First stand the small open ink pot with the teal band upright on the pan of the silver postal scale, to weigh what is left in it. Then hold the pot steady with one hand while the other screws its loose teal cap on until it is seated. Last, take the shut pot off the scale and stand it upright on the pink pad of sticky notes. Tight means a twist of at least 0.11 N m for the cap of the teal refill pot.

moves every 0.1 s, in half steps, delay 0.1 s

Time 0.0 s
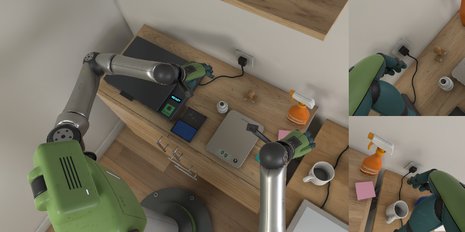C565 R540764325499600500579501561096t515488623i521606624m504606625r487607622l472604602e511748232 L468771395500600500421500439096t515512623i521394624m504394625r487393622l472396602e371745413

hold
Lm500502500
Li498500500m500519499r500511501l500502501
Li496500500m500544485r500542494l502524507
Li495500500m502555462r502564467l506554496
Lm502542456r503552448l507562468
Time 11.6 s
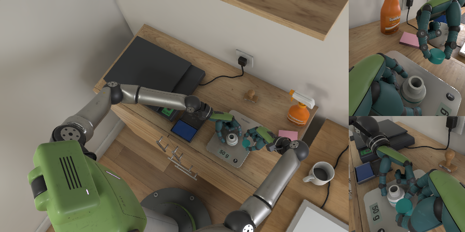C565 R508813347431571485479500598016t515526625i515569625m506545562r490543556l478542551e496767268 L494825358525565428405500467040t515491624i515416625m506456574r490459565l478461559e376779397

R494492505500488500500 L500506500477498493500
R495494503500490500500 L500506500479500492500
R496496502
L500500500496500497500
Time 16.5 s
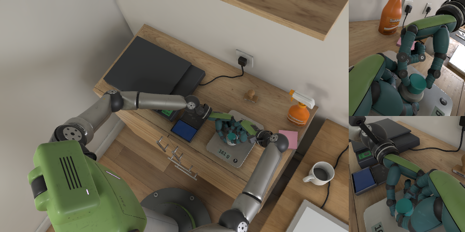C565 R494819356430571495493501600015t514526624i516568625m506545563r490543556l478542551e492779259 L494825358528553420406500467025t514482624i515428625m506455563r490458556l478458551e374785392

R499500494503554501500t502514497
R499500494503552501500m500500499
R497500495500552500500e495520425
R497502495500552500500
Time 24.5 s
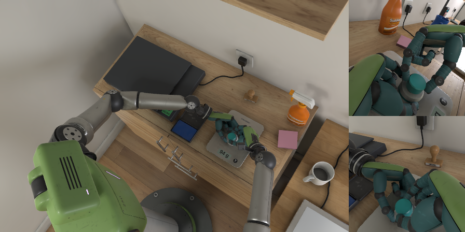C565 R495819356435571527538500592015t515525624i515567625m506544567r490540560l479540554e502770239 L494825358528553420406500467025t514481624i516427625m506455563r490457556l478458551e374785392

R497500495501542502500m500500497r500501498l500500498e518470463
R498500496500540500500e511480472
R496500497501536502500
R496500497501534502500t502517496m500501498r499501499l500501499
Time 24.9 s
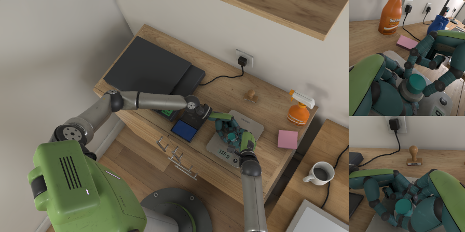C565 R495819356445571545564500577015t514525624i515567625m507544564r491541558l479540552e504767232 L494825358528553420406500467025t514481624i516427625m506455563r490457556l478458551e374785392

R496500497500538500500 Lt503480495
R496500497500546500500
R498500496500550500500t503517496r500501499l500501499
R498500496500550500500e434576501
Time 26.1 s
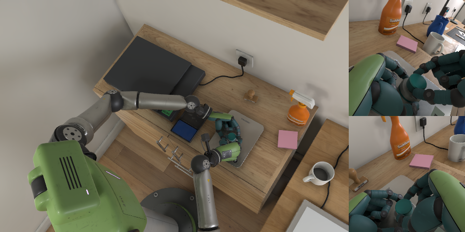C565 R494819355510570571599501485016t514525624i515567625m507545563r490542556l478542551e467804241 L494825358528553420406500467025t514481624i517427625m506455563r490457556l478458551e374785392

R498500501497520499500
R497500499498516501500
R497500499500516500500
R498500501500518500500
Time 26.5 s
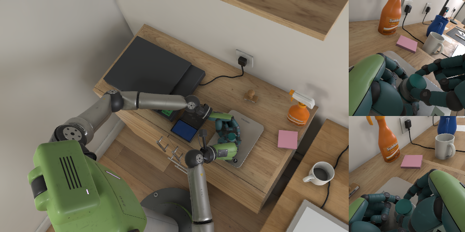C565 R493819355520570568596500472016t513525624i515567625m507545563r490542556l478542551e462806246 L494825358528553420405500467025t514481624i515427625m506455563r490457556l478458551e374785392

R498500501500522500500t505517496r500501499
R498500501500528500500
R498500501499524498500
R498500501499516498500e492498521
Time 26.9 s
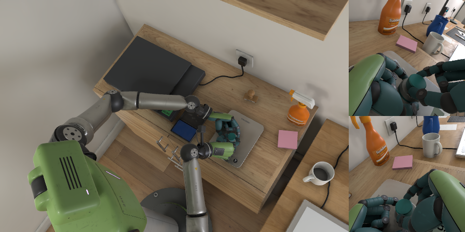C565 R493819355531571564590500456016t513525624i515567625m507545563r490543556l478542551e457807253 L494825358528553420405500467025t514481624i515427625m506455563r490457556l478458551e374785392

R500500500500510500500
R500500500500508500500
R500500500500508500500t506517496
R500500500500508500500
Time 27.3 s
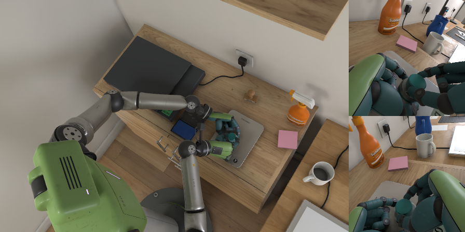C565 R493819355535570562587500451016t513525624i515567625m507545563r490543556l478542551e456807255 L494825358528553420405500467025t514481624i515427625m506455563r490457556l478458551e375785392

Lt505480496
hold
hold
R502498499500490500500 Lt503486498i501515497
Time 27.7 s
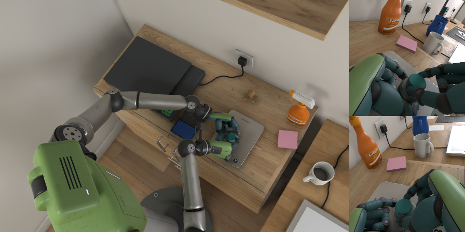C565 R493819355536570561586500449016t513525624i515567625m507545563r490543556l478542551e456807256 L494825358528553420405500467025t514481624i515427625m506455563r490457556l478458551e375785392

R502498499499480498500t507516496i502487496 Lt500497500i500503500
R503500496499486498500t507515497 Lt499500500i500499500
Rt505514497i501488497 Lt499501500i500499500
Rt502514497 L496500506t499502500i500498500
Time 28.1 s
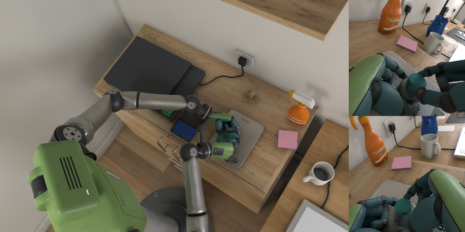C565 R494819355530571564591500458016t519526624i515567625m507545563r490543556l478542551e458807252 L494825358528553420406500467027t514482624i515425625m506455563r490457556l478458551e374785392

Rt500513496 L494498512t500503500i500498500
Rt499513497 L493494519t500507500i500493500m500501503r500501502l500501501
R500496500t499512497 L493492523t501509500i500490500m500501507r500503503l501502505
R500480500t499512497 L489488528i500492500m500502507r500502506l500501503
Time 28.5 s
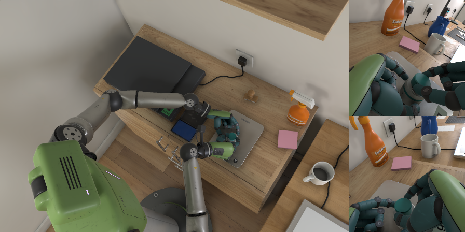C565 R494819355530571564591500458016t518526624i515568625m507545563r490543556l478542551e458807252 L493824361528553420406500467036t514488624i515418626m506456566r490459557l478459553e373784393

R505464497500498500500 L484482532m500501507r500501504l501502505
R531456496500496500500 L478474533505498502500m500500505l500501504
R562460495500494500500e546480494 L473464531509496505500r500500502
R583474498500490500500e557476484 L471458527511494504500m500499502r500500502
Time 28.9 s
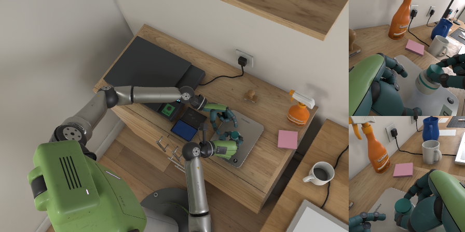C565 R500810354528570565592500460016t517526624i515568625m507545563r490543556l478542551e463804252 L488818368529556422406500465042t515492624i515414625m506457573r490460562l478461558e368779397

R597490498500488500500t499512497i502488497e554476479 L471454523513492505500r500500502l501500501
R600498497500488500500e550476479 L468452517512494507500r500500502l501500501
R600498497500488500500e549472481 L468450515512494506500r500500502
R599498499500488500500e548470484 L469454515512494506500r500500502
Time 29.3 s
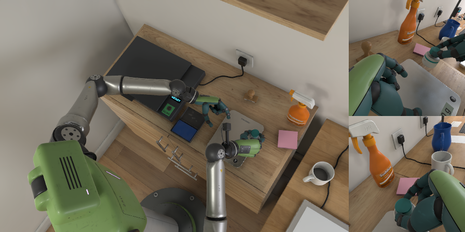C565 R522809354522571567595500469016t516526624i515568625m507545563r490543556l478542551e475799248 L481808373530565430408500460042t515493624i515414625m506456574r490460564l479461559e360768405

R602500500500486500500 L471454514512494506500
R599508499500486500500 L477462511511494504500
R596518496500488500500 L480466509509496505500
R576534497500490500500 L484474508506498504500
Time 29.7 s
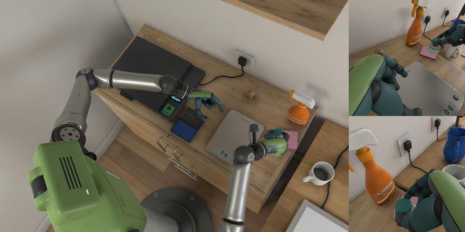C565 R543811354515571569598500478016t516526624i515568625m507545563r490543556l478542551e484792246 L476800376531571437410500456042t515493624i515414625m506456574r490460566l479461559e354761408

R556546497500494500500 L487480506505498502500
R530542499e506494504 L495490503
R516532501t499512497i502487497
R506518499 L500500500
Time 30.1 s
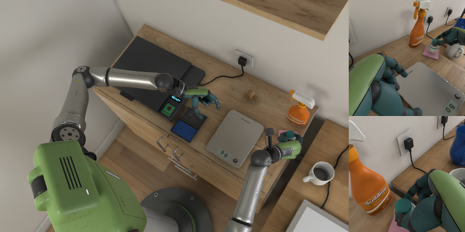C565 R552819353513571570598500481016t516526624i515568625m507545563r490543556l478542551e485790246 L474797377531573439411501455042t515493624i515414625m506456574r490460566l479461559e353759408

hold
hold
hold
hold
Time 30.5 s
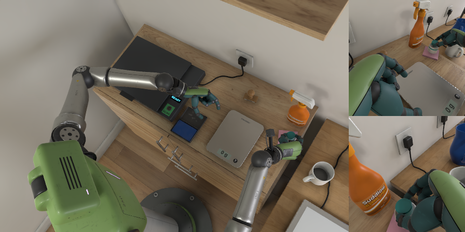C565 R552820353513571569598500481015t515526624i515568625m507545563r490543556l478542551e485790246 L474797377531573439411501455042t515493624i515414625m506456574r490460566l479461559e353759408

hold
R496502502
R490502502
R490502502
R496506500
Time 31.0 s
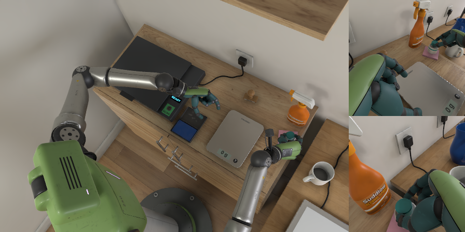C565 R551820354513571569598500481015t515526624i515568625m507545563r490543556l478542551e485791247 L474797377531573439411501455042t515493624i515414625m506456574r490460566l479461559e353759408

R499510498
R500510500
R500510500
R500500500
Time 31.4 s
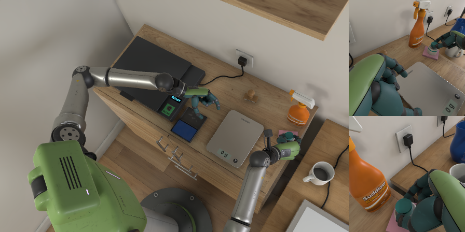C565 R550822354513571570598500481015t515526624i515568625m507545563r490543556l478542551e484791247 L474797377531573439411501455042t515493624i515414625m506456574r490460566l479461559e353759408

hold
hold
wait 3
R500500500500498500500t501510498i501489497
R500500500500496500500t501504499i501495499
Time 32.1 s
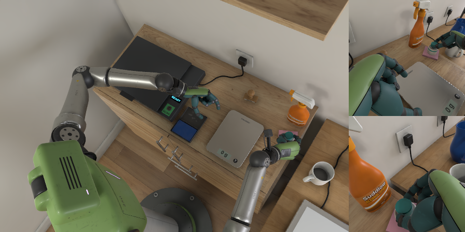C565 R550822354513571569598500481016t515526624i515568625m507545563r490543556l478542551e484791247 L474797377531573439411501455042t515493624i515414625m506456574r490460566l479461559e353759408

R500500500500496500500t500499500i500501500
R499498498t500499500
R499490494t500499500i500502500
R496478487t500498500i500502500
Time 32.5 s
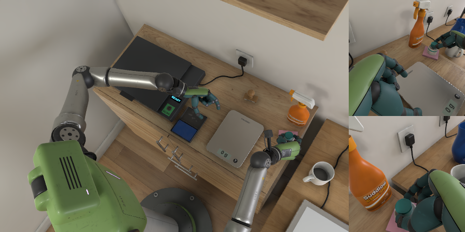C565 R550821353512571570599500483018t515524624i515570625m507545563r490543556l478542551e485791245 L474797377531573439411501455042t515493624i515414625m506456574r490460566l479461559e353759408

R490462478t500496500i500504500m500500501r500500501
R483450473t500490500i500509500m500499505r500499502l500499501
R469438473t500489500i500511500m500500506r500498506l500498505
R456430472i500508500m500500506r500499504l500499504e508494465
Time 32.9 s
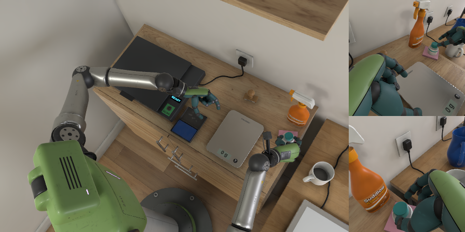C565 R547812348512571570599500483028t515518624i515576625m507544566r490542557l478541551e485791239 L474797377531573439411501455042t515493624i515414625m506456574r490460566l479461559e353759408

R449432476m500500506r500499506l501499506e509494472
R452438479m500499505r500499505e506496480
R461450483r500499505l501499504e503498488
R471464490r500500502l500500502e504498494
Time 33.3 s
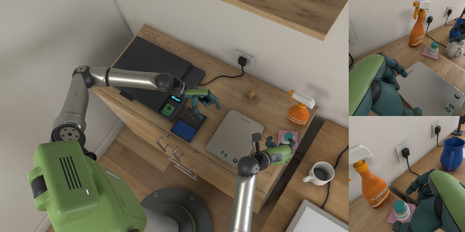C565 R537797343512571570599500483036t515512624i515582625m507544573r490540564l479539558e487790234 L474797377531573439411501455042t515493624i515414625m506456574r490460566l479461559e353759408

R485482496m500500501r500500501
hold
hold
hold
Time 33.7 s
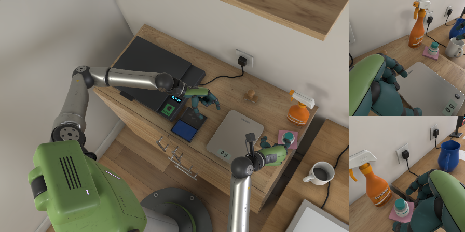C565 R534794342512571570599500483036t515511624i515582625m507543574r490540566l479539559e487790234 L474797377531573439411501455042t515493624i515414625m506456574r490460566l479461559e353759408

hold
hold
hold
hold
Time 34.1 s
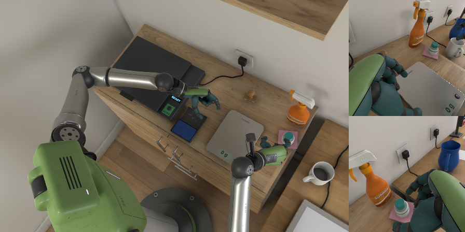C565 R534794342512571570599500483036t515511624i515582625m507543574r490540566l479539559e487790234 L474797377531573439411501455042t515493624i515414625m506456574r490460566l479461559e353759408

hold
hold
hold
hold
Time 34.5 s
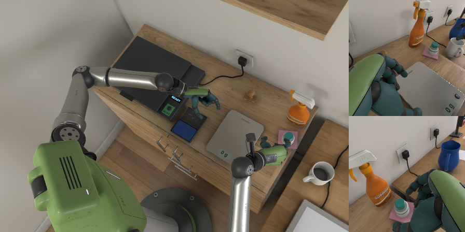C565 R534794342512571570599500483036t515511624i515582625m507543574r490540566l479539559e487790234 L474797377531573439411501455042t515493624i515414625m506456574r490460566l479461559e353759408

done
